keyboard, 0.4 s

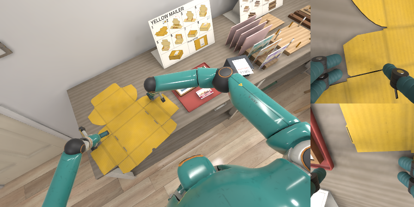R -59 772 495, 7 90 44, -85 28 -45, 100, tips 0 -60 146, 12 57 147, -12 58 147. L -374 781 225, -1 91 42, 86 -21 47, 56, tips 0 37 146, 12 -36 146, -12 -35 146. Base. Camera 1609, -9 88 47, 99 11 0

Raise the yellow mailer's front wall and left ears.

R> d37 s43 index 0 1 0 L> d14 r1 s14
